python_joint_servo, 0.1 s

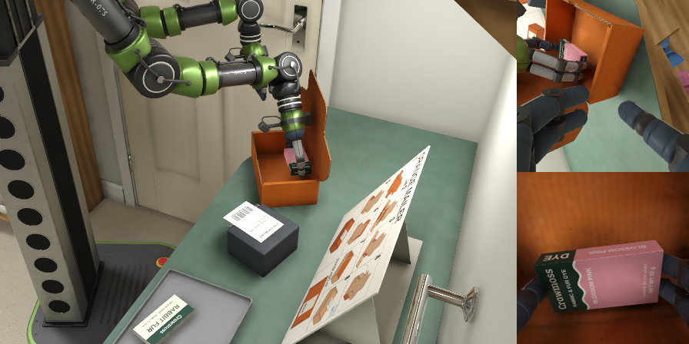R joints -30 22 59 -40 -91 -60, 571 -31 64, 17 3 -98, -12 99 1, 89, tips 0 -54 145, 12 52 146, -12 53 146. L joints 10 -3 101 10 -96 -77, 488 168 145, 29 -71 -64, -24 60 -76, 25, tips 0 22 145, 12 -20 146, -12 -20 146. Torso joints 745. Base. Camera 437 -1145 908, 2 78 -62, 100 -1 2
right.servo_j([-0.521, 0.386, 1.037, -0.694, -1.585, -1.052])
right.gripper.move(0.089)
right.move_thumb(0.000, -0.054, 0.145)
right.move_index(0.012, 0.052, 0.146)
right.move_middle(-0.012, 0.053, 0.146)
left.servo_j([0.172, -0.050, 1.771, 0.168, -1.677, -1.339])
left.gripper.move(0.025)
left.move_thumb(0.000, 0.022, 0.145)
left.move_index(0.012, -0.020, 0.146)
left.move_middle(-0.012, -0.020, 0.146)
torso.move(0.745)
base.move(0.000, 0.000, 0.000)

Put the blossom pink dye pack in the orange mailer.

right.servo_j([-0.522, 0.420, 0.895, -0.696, -1.503, -0.983])
right.gripper.move(0.075)
right.move_thumb(0.000, -0.043, 0.146)
right.move_index(0.012, 0.041, 0.146)
right.move_middle(-0.012, 0.042, 0.147)
left.servo_j([0.172, -0.049, 1.770, 0.168, -1.679, -1.339])
left.gripper.move(0.026)
